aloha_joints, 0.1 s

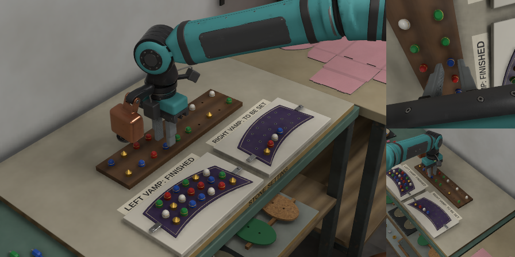R joints -42 7 102 0 71 -67, 544 437 862, -1 0 -100, -94 -33 1, 26. Camera -405 901 1648, 70 -40 -59, -51 -86 -3
[-0.735, 0.121, 1.782, 0.001, 1.241, -1.176, 0.24]

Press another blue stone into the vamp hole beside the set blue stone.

[-0.733, 0.126, 1.802, 0.002, 1.216, -1.178, 0.24]
